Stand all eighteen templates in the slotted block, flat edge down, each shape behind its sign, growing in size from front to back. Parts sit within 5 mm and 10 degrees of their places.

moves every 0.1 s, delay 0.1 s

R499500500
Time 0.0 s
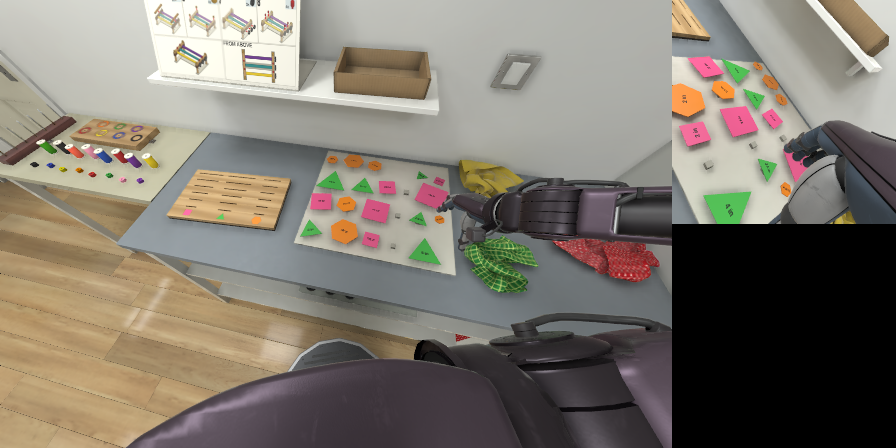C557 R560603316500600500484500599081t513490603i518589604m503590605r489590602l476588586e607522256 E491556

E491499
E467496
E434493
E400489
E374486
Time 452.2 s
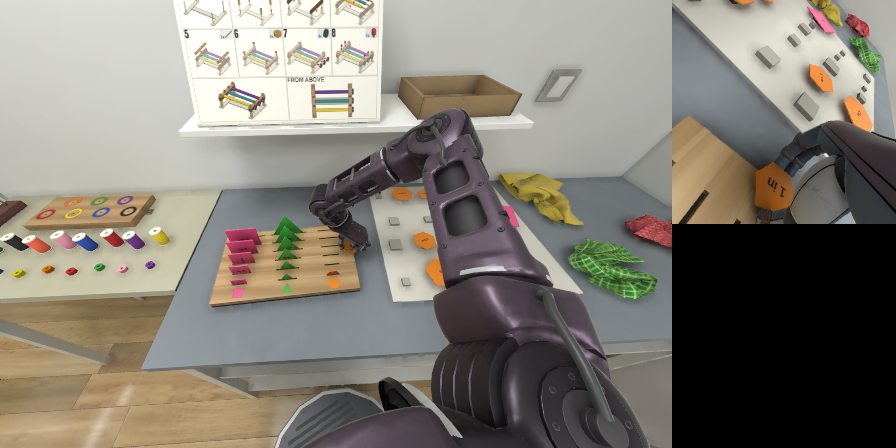C547 R509633349486599496599514507038t512513604i520564605m505565605r491535549l482534545e539544329 E472547

hold
R500501499500500499500t500503500i500499500m500498500
Rt500499500i500499500m500499500
Rt500498500i500502500m500502500
R500500499t500496500i500504500m500504500
R501497499500499502500t500497500
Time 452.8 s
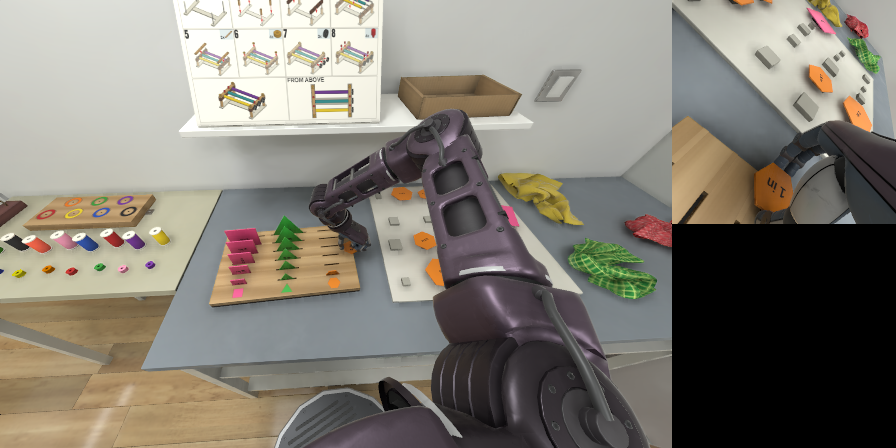C547 R509633349486599496599514507040t513512604i520564605m506565606r491535549l482534545e538545329 E472547

R502494500500499506500t500499500i500501500m500500499
R506492500500499511500t500502500m500499500r500500502l500500501
R511493500499500516500t500502500r500499506l501499505
R512494500499500518500t500506500i500498500m500498500
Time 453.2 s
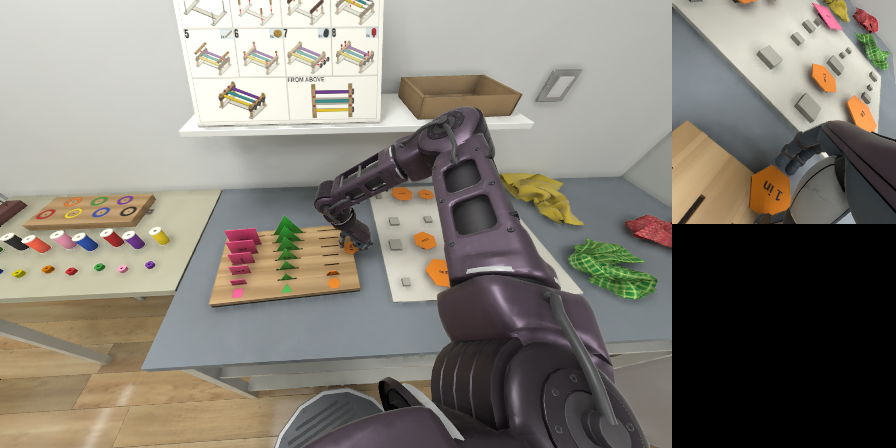C547 R510631349479598496597521508044t513510604i520567605m505567605r491535550l482534545e544543328 E472547

R510496500499499519500i500496500m500496500
R507498500499499519500i500498500m500497500l500500501e543513485
R505500500499499519500t500503500i500496500m500496500l500500501e542518483
R505502500499499518500t500503500i500498500m500498500e537522483
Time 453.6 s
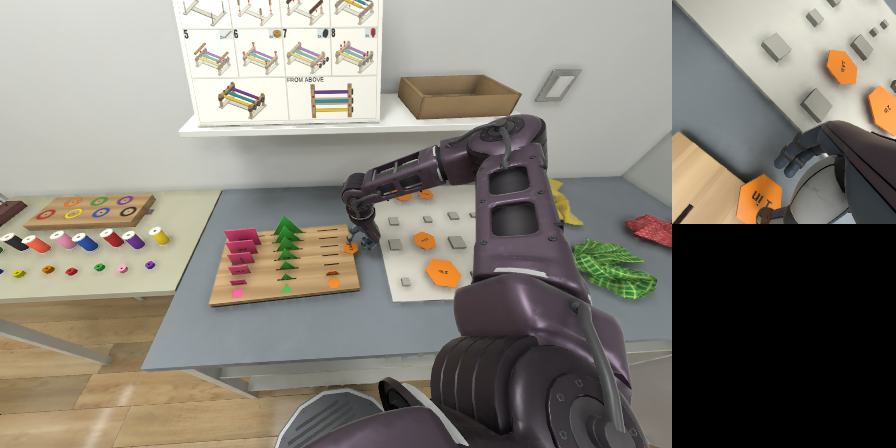C547 R513630350455589494589546508036t513516604i520564605m505564605r491534555l482533550e561545323 E472547

R505504500499499518500t500508499i499495499m500496499r500500498l500500499e532520483
R505505500499500515500t500499500i500499500m500499500r500499500l501500500
R503505500500500511500t500504499i500497499m500496499r500500499l500500499
Rt500499501i500498501m500498501r500500501l500500501
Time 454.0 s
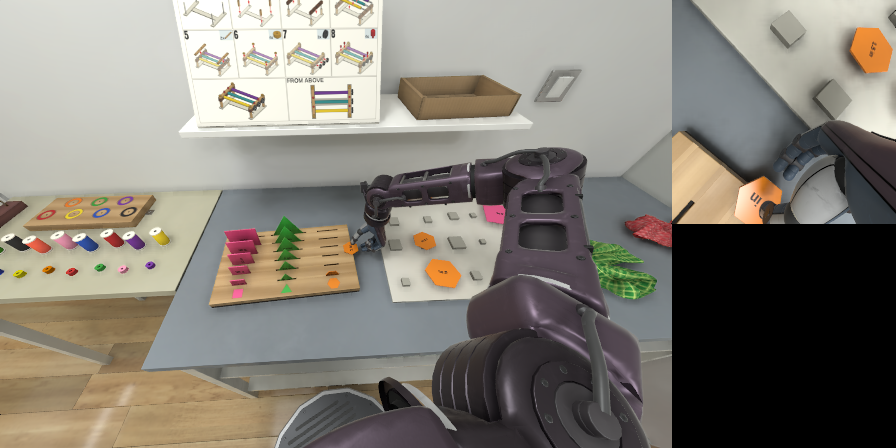C547 R514631350435576492575565508027t513521604i520560605m505561605r491534554l482533549e574553317 E472547

R499501499500500502500t500504500i500499500m500498500l500501500
Rt501509498i500496499m500496499r500500498l500501498
Rt500499500i500499500m500499500r500500501l501500500
Rm500501501r500500501
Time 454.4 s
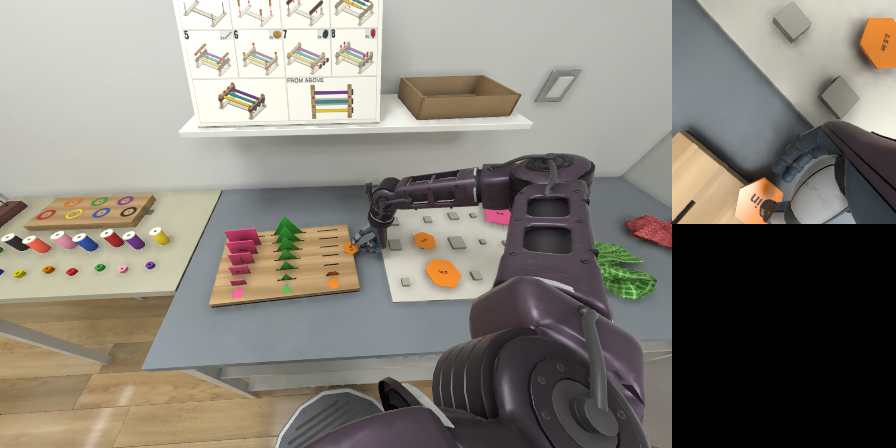C547 R514632350431572492572569508022t513523604i520558605m505558605r491534555l482533549e576554315 E472547

R498501499500499500500t499500502i500498501m500497501
R496504499500497500500t500502501i500496500l500500501
R493506499t500501500i500499500m500499500
R492506499t500506498i500496499m500496498r500500499l500500499
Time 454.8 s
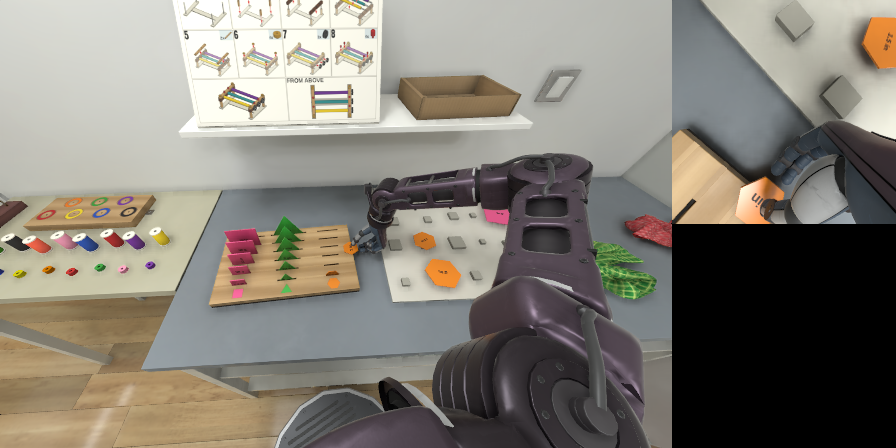C547 R514632350431572491571569509020t513523605i520556605m505555606r492534556l482533550e575554316 E472547

R493503498t500501500i500498500m500499500r500500499l500500499
R494501498t500501500r501500500l501500500
R495500499r500500501l500500501
hold
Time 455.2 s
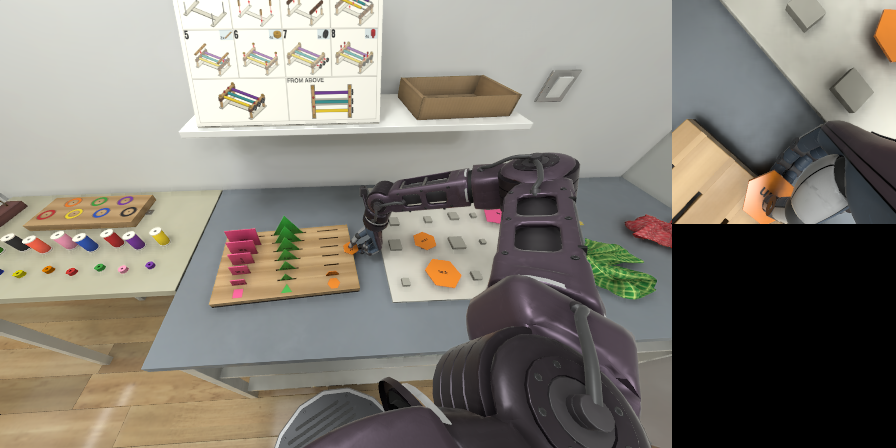C547 R511634350431572490571569510015t513525604i520553605m505553605r492534555l482533549e573554317 E472547

hold
hold
Rt500504500i500495500m500494500
hold
Rt500504500i500495500m500494500
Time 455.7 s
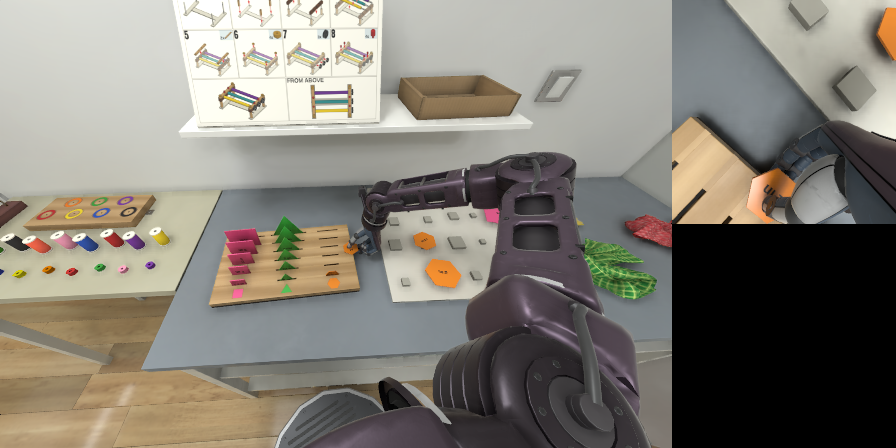C547 R510634350431572490571569510014t513526604i520552605m505553606r492534556l482533550e572554318 E472547

Rt500499500i500495500m500494500
Ri500499500m500494500
Rt500503499i500498499m500499499
Rt501511497i499497498m499498497r500500498l500500499
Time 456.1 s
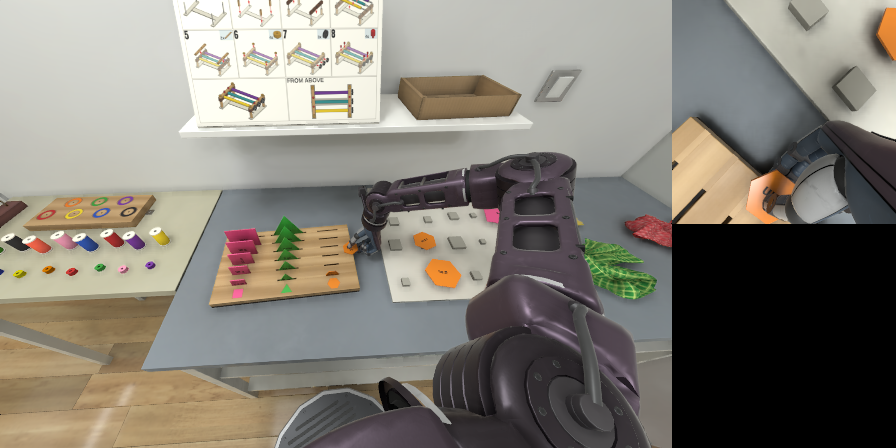C547 R510634350431572490571569510008t512526605i520547606m506545606r492534556l482533550e572554318 E472547

Rt501510498l500500498
Rt501509498i499496499m500497498r500500497l501500498
R500499499t501509498m500496499l501500498
R501498499t501510497i499495499m500495498r500500498l501500498
